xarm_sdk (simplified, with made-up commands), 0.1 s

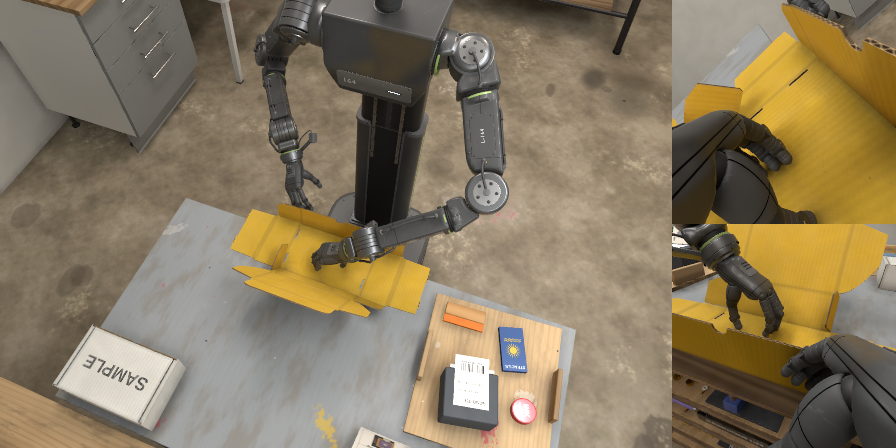R 297 -103 916, -2 61 -79, 100 5 2, 70, tips 13 -2 104, 18 81 105, 4 81 105, -11 85 101, -24 83 88. L 455 15 875, 0 0 -100, -9 100 0, 44, tips 13 -11 104, 18 -66 105, 4 -69 105, -11 -68 102, -23 -70 92. Base. Camera 1041 276 2109, -49 -20 -85, -37 93 -1
right.set_servo_cartesian([297.1, -102.8, 915.9, 178.5, -37.9, 94.0])
right.set_gripper_position(743)
right.move_thumb(12.6, -2.0, 104.3)
right.move_index(17.6, 81.1, 105.4)
right.move_middle(3.9, 81.0, 105.0)
right.move_ring(-11.2, 84.7, 101.5)
right.move_little(-23.7, 83.2, 88.4)
left.set_servo_cartesian([454.8, 14.9, 874.7, -180.0, 0.2, -174.9])
left.set_gripper_position(462)
left.move_thumb(13.0, -11.2, 104.3)
left.move_index(17.6, -65.8, 104.8)
left.move_middle(3.7, -69.3, 104.9)
left.move_ring(-10.9, -68.1, 101.9)
left.move_little(-23.3, -70.1, 91.8)
base.move(0.0, 0.0, 0.0)

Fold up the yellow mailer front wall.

right.set_servo_cartesian([277.4, -153.3, 912.8, 173.7, -38.4, 95.9])
right.set_gripper_position(744)
right.move_thumb(12.6, -2.5, 104.0)
right.move_index(17.5, 80.9, 105.5)
right.move_middle(2.9, 80.9, 105.0)
right.move_ring(-10.2, 81.7, 102.5)
right.move_little(-23.5, 82.3, 88.8)
left.set_servo_cartesian([453.0, 18.6, 864.6, -180.4, -0.1, -174.9])
left.set_gripper_position(505)
left.move_thumb(13.4, -6.2, 104.6)
left.move_index(17.7, -65.3, 104.9)
left.move_middle(3.6, -67.2, 105.9)
left.move_ring(-10.9, -67.9, 101.9)
left.move_little(-23.2, -70.4, 91.8)
base.move(-0.1, 0.0, 0.0)
